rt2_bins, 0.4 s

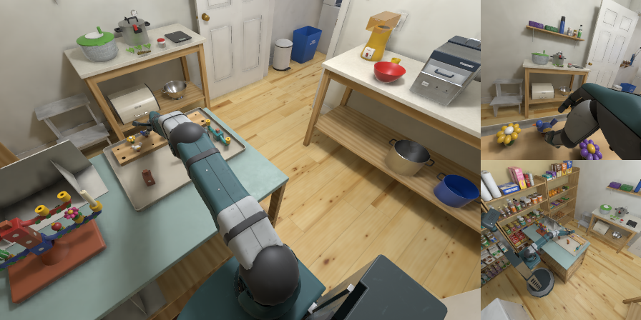R 897 -67 87, 49 34 -80, 76 -63 19, 28, tips 15 17 125, 16 76 126, 7 43 74. Base. Head -40 49. Camera 0 123 776, 50 -43 -75, -64 -76 0

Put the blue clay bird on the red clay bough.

0 139 137 109 128 128 131 182 128 128 128 128 128 128 128 128 128 128 128 128 128 128
